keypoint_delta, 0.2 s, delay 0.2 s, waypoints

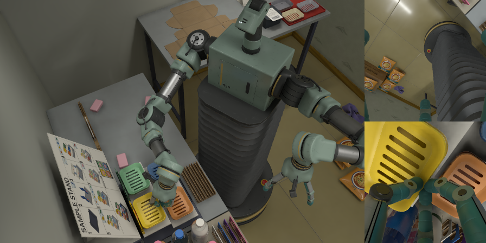R -134 1260 501, -22 97 -11, 86 24 45, 0, tips 0 -11 147, 6 4 146, -5 4 146. L 317 1041 475, 1 100 0, -99 1 -16, 142, tips 0 82 147, 71 -41 147, -71 -41 147. Base. Camera 1419, -3 82 58, 100 4 0

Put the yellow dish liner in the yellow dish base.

R500502500487496494511503506t500497500i507503501m493503501 L500500500499499499499501500 B500500500
